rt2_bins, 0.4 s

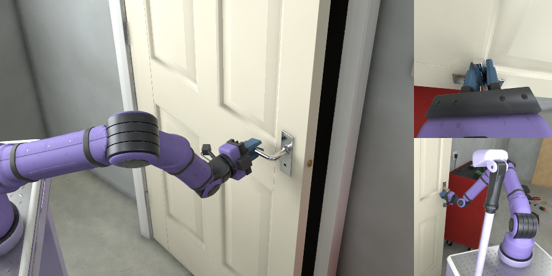R 950 123 1003, 80 60 0, -22 28 93, 16. Camera 742 -1261 2306, 4 74 -67, 100 -8 -3

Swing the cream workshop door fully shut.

0 173 154 113 87 98 151 254
